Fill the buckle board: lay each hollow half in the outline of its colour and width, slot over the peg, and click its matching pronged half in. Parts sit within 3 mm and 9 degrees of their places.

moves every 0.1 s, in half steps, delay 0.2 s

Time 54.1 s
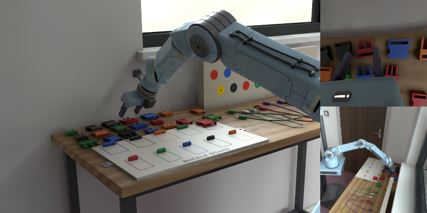C514 R475584563458577548575499566053e529515470

R500524500
R499514498
R497506497
hold
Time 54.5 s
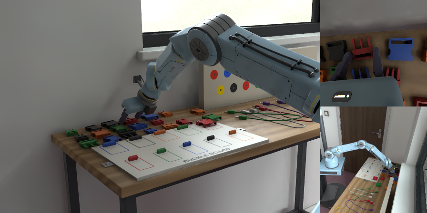C514 R476589563459577549575499566053e529517470

hold
R500500500500500500484
hold
hold
hold
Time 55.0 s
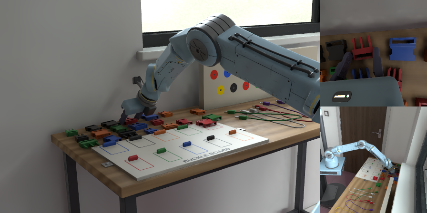C514 R475589563459577549575499566050e529517470

hold
hold
hold
hold
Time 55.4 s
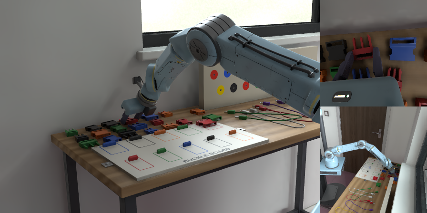C514 R475589563459577549575499566046e529517470

R500482500
R503462497
R529452485
R559458473500502500500
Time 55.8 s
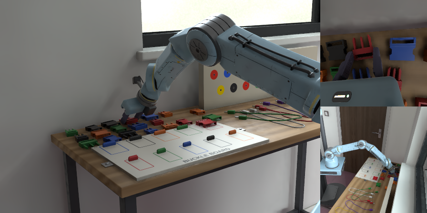C514 R475587563459577549575499566046e529515469

R581468462500504500500
R591482455500504500500e574408489
R595490454498504501500e587418498
R597494455498506499500e595428504
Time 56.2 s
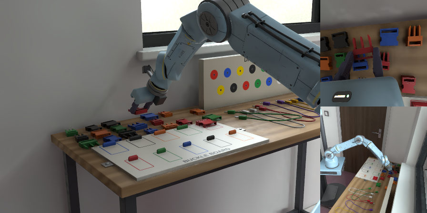C514 R489579557459576550577499564046e541497466

R582498460e590446507
R569500465500504500500e584460511
R564502471500504500500
R564502471
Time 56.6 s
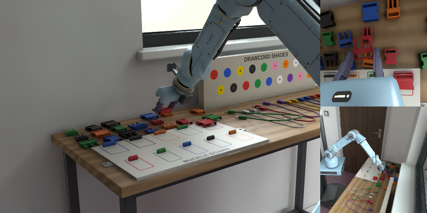C514 R508578548461577551579499562046e561484467

R563502471500502500500e597484518
R561502472500504500500e577486507
R565504467500504500500e578488502
R584510461500504500500e594490502
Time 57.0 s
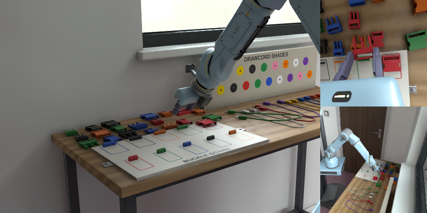C514 R522578541462577552580499560046e581480471

R590512459500504500500e598494501
R584516461498506501500e590500501
R564520471e567506501
R543520481500502500500e545510504
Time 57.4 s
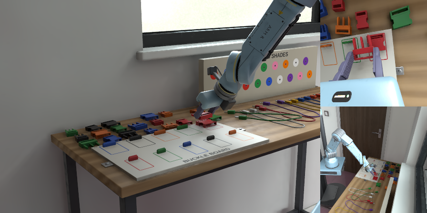C514 R540580533464577553582499557046e601479471

R520514490500502500500e522506504
hold
R502500499
hold
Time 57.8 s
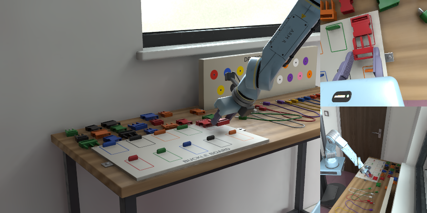C514 R548583529465577554583499555046e608480472

hold
R499506502
R499514502
R497518503
R497520503
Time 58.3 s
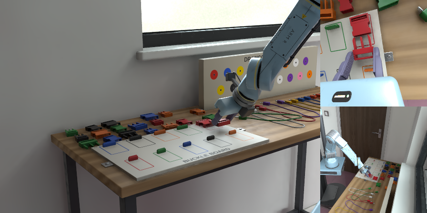C514 R548584529465577554584499555046e608481473

R495514506
R493508510
R490502515
R485500521
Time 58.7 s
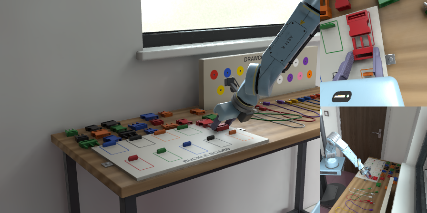C514 R547588530465577554584499555046e607484476

R484500523
R485500521
R490498517
R493498512
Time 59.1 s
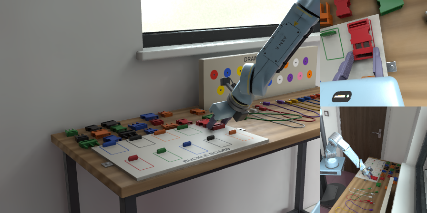C514 R544588535465577554583499555046e604485478

R494500508
hold
hold
R500500500
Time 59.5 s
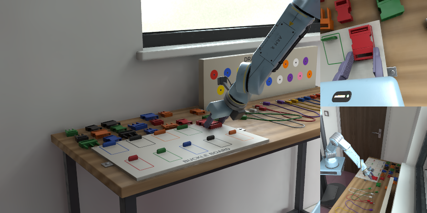C514 R543588536465577553583499555046e602485478

R505500494
R504500493
hold
hold
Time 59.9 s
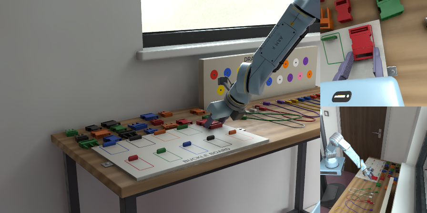C514 R543588536465577554584499555046e603485478

R501500498
R500500500500500500510
R498500501500500500508
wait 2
R502498499
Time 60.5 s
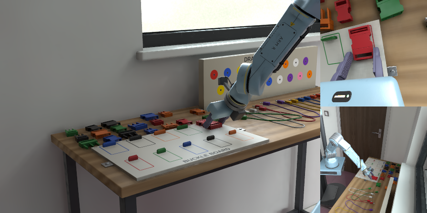C514 R543588536465577554584499554055e603485478

R502486501
R503474510
R500468537497498497500
R500474566493496496500
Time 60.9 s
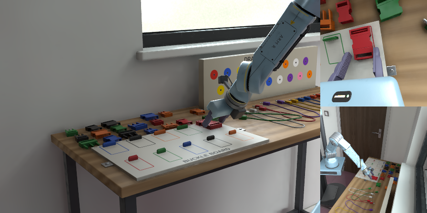C514 R543585537465577554584499555055e602483476

R496482574493494496500
R498492565494494495500
R497496561494494493500e427516507
R500502566491492492500e435532521
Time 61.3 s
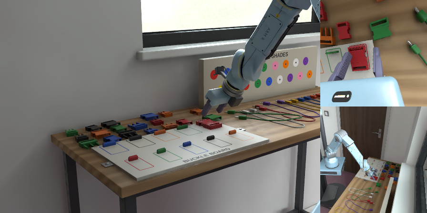C514 R543581551466580549581499558055e586482474

R499510577487490491500e444550535
R499516567490492493500e459554537
R500518544492494494500
R502510520
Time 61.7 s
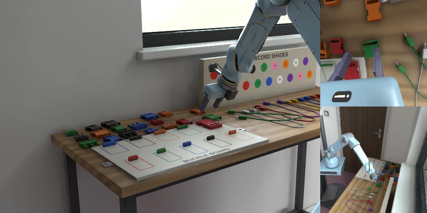C514 R543582565468585541578499563055e576488478

R500506508
R501502502500500500500
R500500500
hold
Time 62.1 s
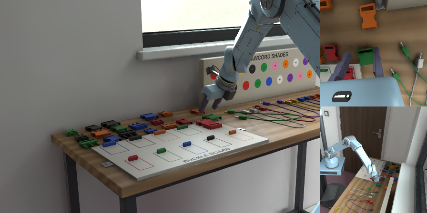C514 R543584569469587538576499564055e573494482

R500506500
R502518499
R502528499
R502528499
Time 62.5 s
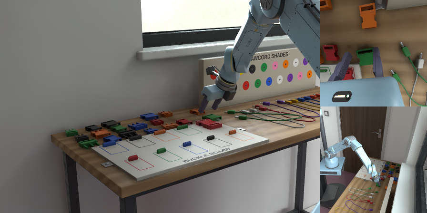C514 R543585569469587538576499564055e573495483

R499520498
R497510497
hold
hold
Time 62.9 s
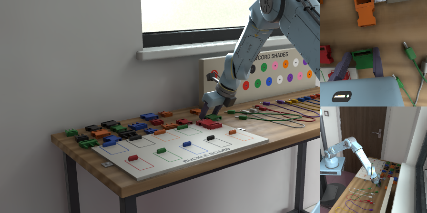C514 R543590568469587538576499564055e573497484

R500500500500500500482
hold
R498500499
hold
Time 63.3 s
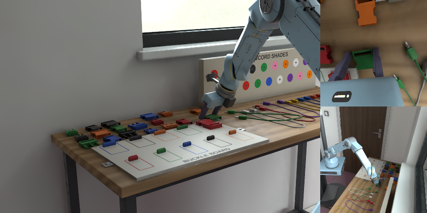C514 R543590568469587538576499564047e573497484

R500500500
hold
hold
hold
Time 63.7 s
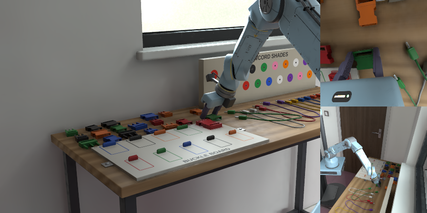C514 R543590568469587538576499564046e573497484

R500480500
R497462497
R482454474500502500500
R465462452500504500500
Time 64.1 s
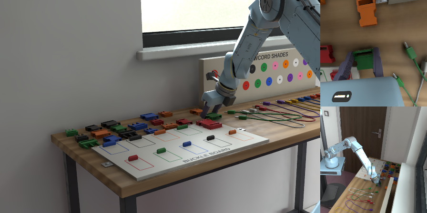C514 R542586568469587538576499565046e573495482

R451472433500506500500
R447486424500508500500
R442496421500508500500
R444502422499508498500
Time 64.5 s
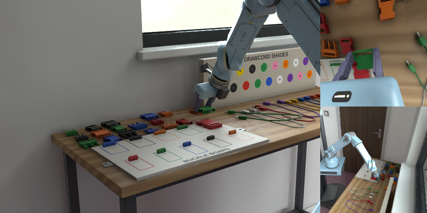C514 R533580555470587540579499561046e566485472

R448510428499508498500
R451514433500508500500
R465516452
R482514472498504501500
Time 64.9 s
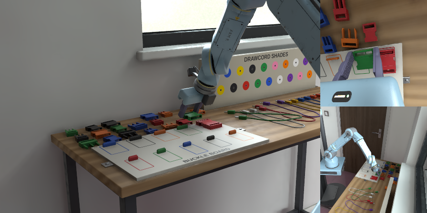C514 R521581539473587542583499556046e557481461

R493510490
R497504497500500500500
hold
hold
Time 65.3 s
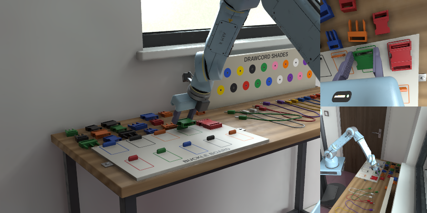C514 R519583535473587542584499555046e555481460

R500504500
R501508502
R501512502502498499500
R500516500
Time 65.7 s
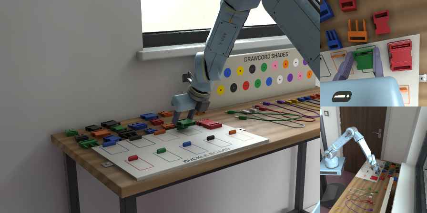C514 R519584535473587542584499555046e555481461

R500516500
R500514500
hold
hold
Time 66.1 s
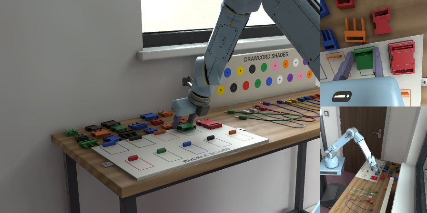C514 R519587535473586543583498556046e556483463

R500500500
hold
R500500500500500500510
R500500500500500500508
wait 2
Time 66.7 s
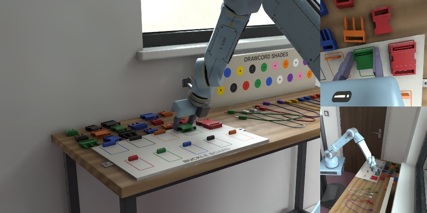C514 R519588535473586543583498556051e556483463

R500498500
R502486501
R498474501
R472468489498500499500e470490467
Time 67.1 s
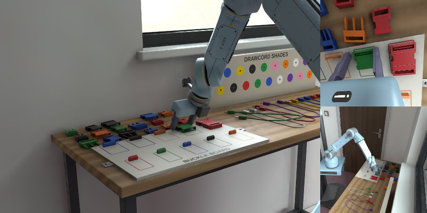C514 R519586535473586542583499556055e556482462

R439470476493500498500
R418476470492502494500
R415486466490502493500
R411492465490500493500
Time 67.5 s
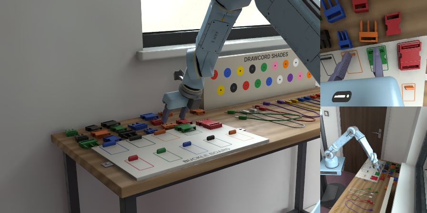C514 R508580532475588539583499555055e544482453

R411496467490500493500
R408500464488500493500
R411502465488502493500
R411502467490502493500
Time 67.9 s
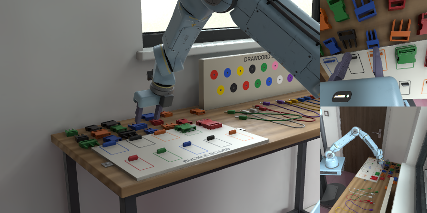C514 R488579524480593532583499555055e529490444

R411506467490500493500
R413508467488500493500e451560489
R413510467488500493500
R415516466490500493500
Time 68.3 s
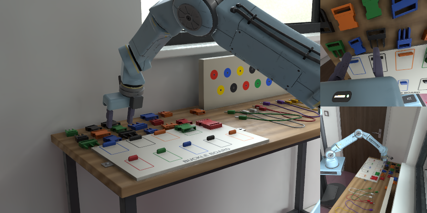C514 R469579517486596524584499554055e518502440

R426518474490500495500
R446518480491500496500
R470514490495500497500
R486508496498500499500
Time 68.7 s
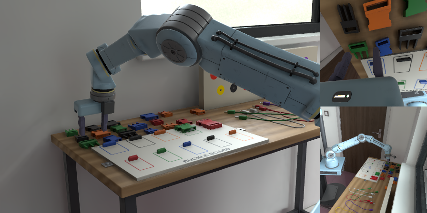C514 R453583510490598516584499554055e511515442

hold
hold
hold
R500512500
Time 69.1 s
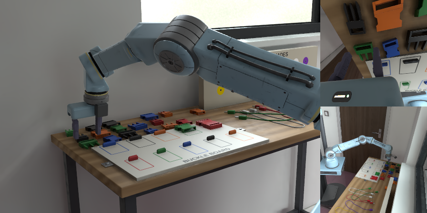C514 R451584510491598515584499554055e510518443

R500522500
R498526501
R498522499
R498516499
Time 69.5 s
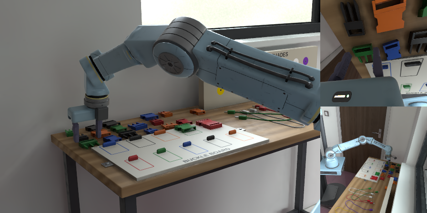C514 R451588510491598515584499554055e509519443

R498508499
hold
hold
R500500500500500500482
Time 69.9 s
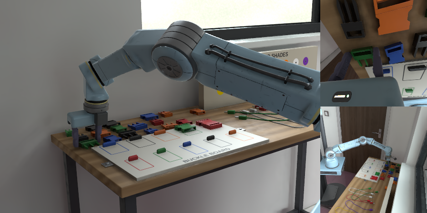C514 R450590509491598515584499555055e509521443

hold
R499500498
hold
hold
hold
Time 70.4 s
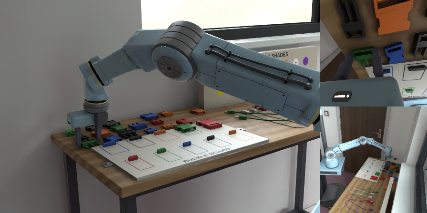C514 R450590509491598515584499555047e509520443

hold
hold
R500482500
R502462501500498500500
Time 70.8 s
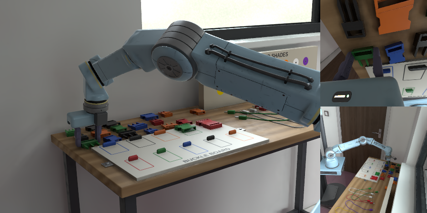C514 R450590509491598515584499555046e509520443

R516456506500482500500
R532462510500464500500
R541472513500442500500
R548482513500424500500
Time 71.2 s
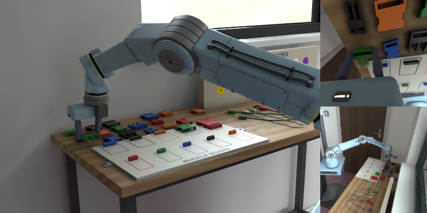C514 R453583510490598514578499562046e512513444

R551490512500418500500
R552492508500416500500
R551494504500416500500
R553496503500416500500
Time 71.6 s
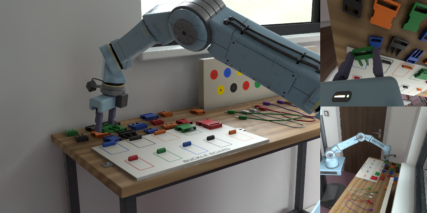C514 R463579513484598507533499594046e522503450

R556496500500416500500
R556498498499418498500
R559498495499416498500
R563502494500416500500
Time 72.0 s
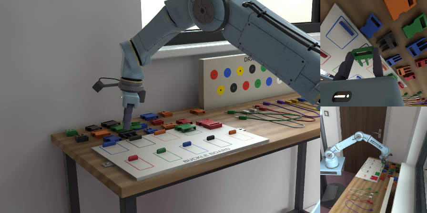C514 R475579513483599496471499596046e533496457

R565502494500418500500
R569504493500416500500
R571504492500416500500
R577506492500416500500
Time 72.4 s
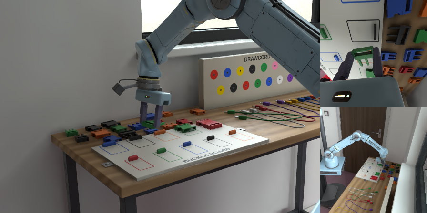C514 R489579512490599487420500560046e542491463

R579508494500416500500e549480517
R580510496502414499500e550482515
R578514496502416499500
R570516496499422498500
